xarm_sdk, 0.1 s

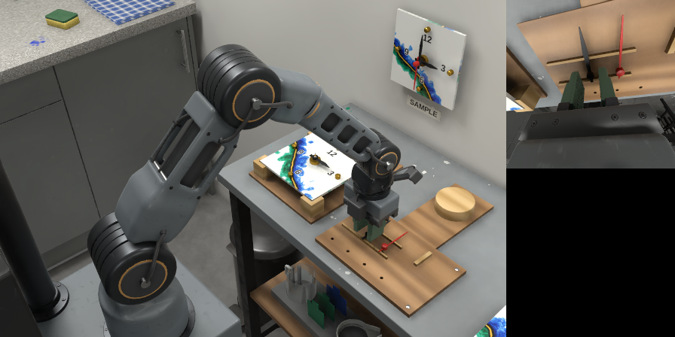R 511 -99 891, 1 0 -100, -5 -100 0, 26. Camera -171 -634 1747, 47 62 -63, 76 -64 -6
arm.set_servo_cartesian([511.4, -99.4, 891.1, 179.9, -0.4, -2.6])
arm.set_gripper_position(233)

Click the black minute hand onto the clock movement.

arm.set_servo_cartesian([512.3, -98.9, 881.0, 179.9, -0.4, -2.7])
arm.set_gripper_position(0)
